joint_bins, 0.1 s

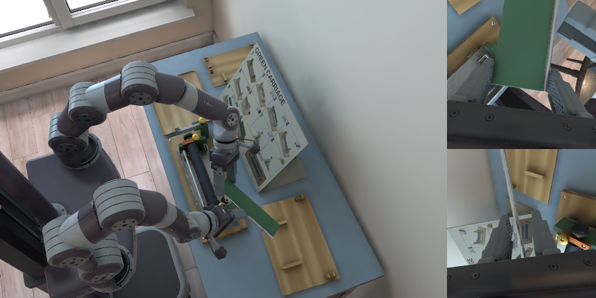R joints 0 -9 52 120 -14 -30 -86, 438 -164 202, 71 12 -70, -68 -14 -72, 30. L joints -15 35 18 86 -134 -56 -60, 440 -53 200, -22 -56 -80, -64 -54 55, 75. Torso joints 716. Base. Camera 270 -590 1474, 14 45 -88, 94 -34 -2

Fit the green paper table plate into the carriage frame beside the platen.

126 131 127 127 131 127 126 81 128 128 128 129 128 128 128 176 128 128 128 128
